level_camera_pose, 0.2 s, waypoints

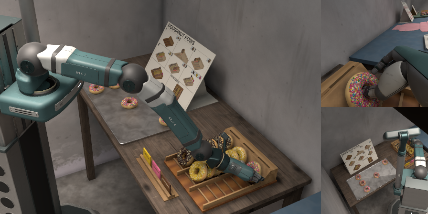R 362 1069 1103, 67 63 38, 56 -9 -82, 21, tips 15 21 124, 15 71 126, 6 44 68. Base. Camera 1903, 1 57 82, 100 -1 0
R591767526567563538556491418021t500500500i500500500m500500500 B500500500

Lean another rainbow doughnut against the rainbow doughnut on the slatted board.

R590767526566564539557491418021t500499500i500502500m500499504
